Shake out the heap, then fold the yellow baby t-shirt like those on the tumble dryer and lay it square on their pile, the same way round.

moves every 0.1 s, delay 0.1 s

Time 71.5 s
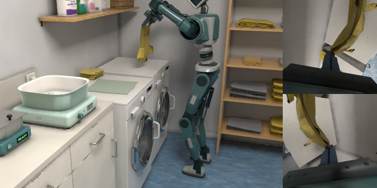C519 R517576970436575519429433522002e604573999 L503576923436574519571567479003e527527838

hold
hold
hold
hold
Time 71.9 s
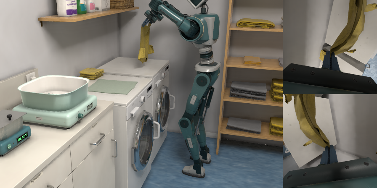C519 R517576970436575519429433522002e604573999 L503576923436574519571567479003e527527838

hold
hold
hold
hold
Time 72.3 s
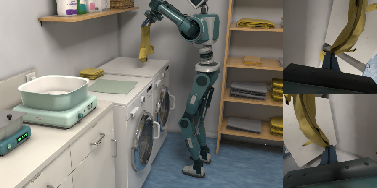C519 R517576970436575519429433522002e604573999 L503576923436574519571567479003e527527838

hold
hold
hold
hold
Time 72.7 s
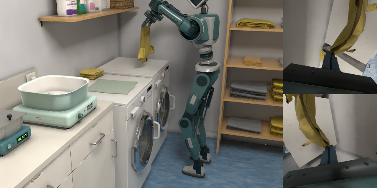C519 R517576970436575519429433522002e604573999 L503576923436574519571567479003e527527838

hold
hold
hold
hold
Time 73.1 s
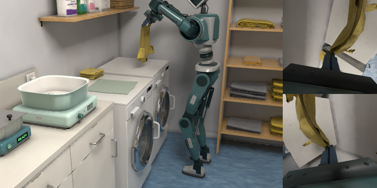C519 R517576970436575519429433522002e604573999 L503576923436574519571567479003e527527838

hold
hold
hold
hold
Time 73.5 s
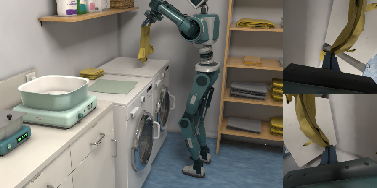C519 R517576970436575519429433522002e604573999 L503576923436574519571567479003e527527838

hold
hold
hold
hold
hold
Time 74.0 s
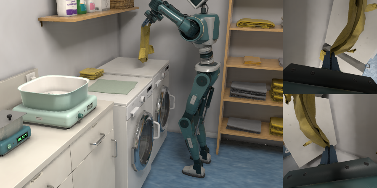C519 R517576970436575519429433522002e604573999 L503576923436574519571567479003e527527838

hold
hold
hold
hold
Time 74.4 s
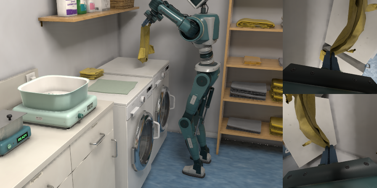C519 R517576970436575519429433522002e604573999 L503576923436574519571567479003e527527838

hold
hold
R493500499501500502500 L493502498502500502500
R484501497503499505500 L485504496503500505500
R474502494505499508500 L475506493504500508500
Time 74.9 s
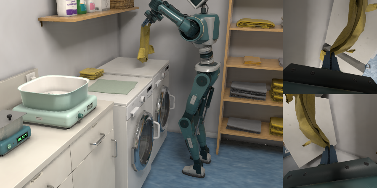C519 R516576970435574519429433522002e604573999 L502576923435574520571568479003e526528837

R469503492506499510500 L469506492505499510500
R466502491506499511500 L466507491506499510500
R465502492506499512500 L465507491506499511500e494508486
R466502492506499512500 L465507490506500511500
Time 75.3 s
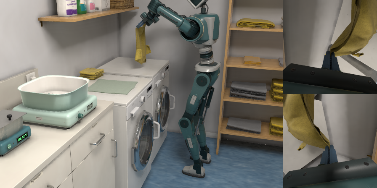C519 R504577967427564524438423515002e598575995 L490579920426563524562577485003e523531832

R466502492506499512500 L466506491506500512500
R466502491506499512500 L466507490506499511500
R466501491505499511500 L466507491506499511500
R465502493505499510500 L465506492506499510500
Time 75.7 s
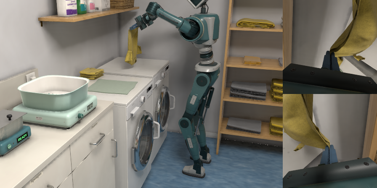C519 R490578964417549528451413507002e592579991 L476582916417549528549587492003e521536827

R465502494505499509500 L465506494505499509500e494514496
R465503495504499508500 L465507495504499507500e495512498
R465503496504499507500 L466507495504499507500e495513499
R465503496504499507500 L466507495505499507500
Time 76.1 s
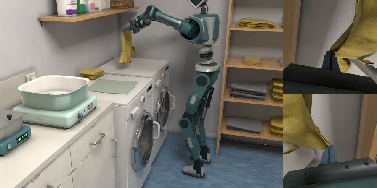C519 R475579961412536530462407500002e585581984 L461585914412536530538593499003e518542825

R466502495504499507500 L467507495504499507500
R472502496503500506500 L472505496503499506500
R480502497502500505500 L480503497503500504500
R490500499 L490501499502500503500
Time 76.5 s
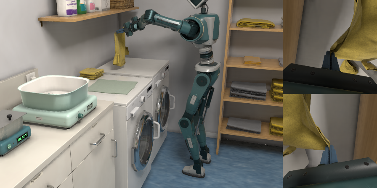C519 R462581959409527531470405495002e578582976 L448588912409526531529596505003e516548825

R497499500 L497500500
hold
hold
hold
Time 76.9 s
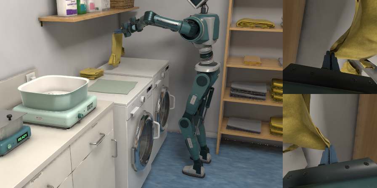C519 R459581959408524531473404494002e577583974 L445588912408523531527596507003e515550825

hold
hold
hold
hold
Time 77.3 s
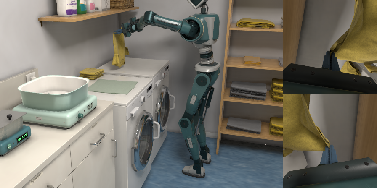C519 R459581959408524531473404494002e577583974 L445588912408524531527596507003e515550825

hold
hold
hold
hold
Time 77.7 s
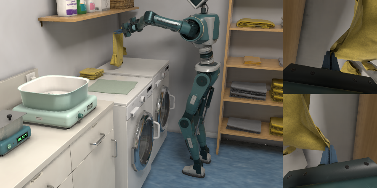C519 R459581959408524531473404494002e577583974 L445588912408524531527596507003e515550825

hold
hold
hold
hold
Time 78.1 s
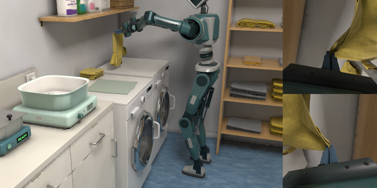C519 R459581959408524531473404494002e577583974 L445588912408524531527596507003e515550825

hold
hold
hold
hold
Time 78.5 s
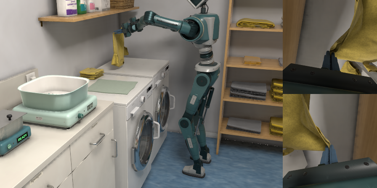C519 R459581959408524531473404494002e577583974 L445588912408524531527596507003e515550825

hold
hold
hold
hold
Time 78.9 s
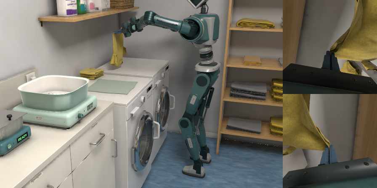C519 R459581959408524531473404494002e577583974 L445588912408524531527596507003e515550825

hold
hold
hold
hold
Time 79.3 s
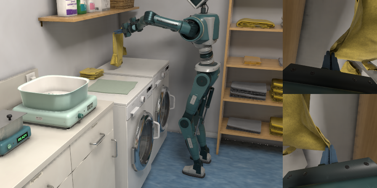C519 R459581959408524531473404494002e577583974 L445588912408524531527596507003e515550825

hold
hold
hold
hold
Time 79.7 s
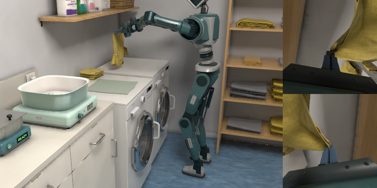C519 R459581959408524531473404494002e577583974 L445588912408524531527596507003e515550825

hold
hold
hold
hold
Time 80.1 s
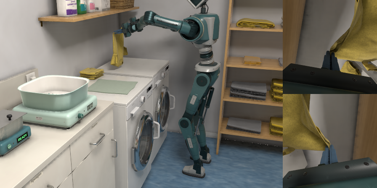C519 R459581959408524531473404494002e577583974 L445588912408524531527596507003e515550825

hold
R502504501 L503504501
R505509502 L505509501500500499500
R509515503 L509515503
